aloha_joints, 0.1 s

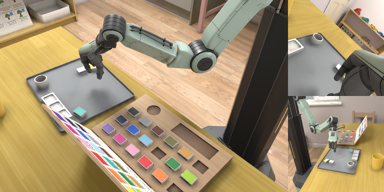R joints 18 25 97 -29 -98 41, 624 -267 942, -3 0 -100, 34 -94 -1, 21, tips 19 28 149, 20 85 150, 8 52 90, -13 48 80. Torso joints 663. Base. Camera 865 564 1607, -36 -64 -68, -87 49 0
[0.310, 0.435, 1.696, -0.512, -1.705, 0.724, 0.19, 0.019, 0.028, 0.149, 0.020, 0.085, 0.150, 0.008, 0.052, 0.090, -0.013, 0.048, 0.080, 0.663, 0.000, 0.000, 0.000]

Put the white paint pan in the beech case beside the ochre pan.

[0.374, 0.508, 1.557, -0.541, -1.666, 0.822, 0.18, 0.019, 0.028, 0.149, 0.020, 0.084, 0.150, 0.008, 0.052, 0.089, -0.013, 0.049, 0.079, 0.662, 0.000, 0.000, 0.000]
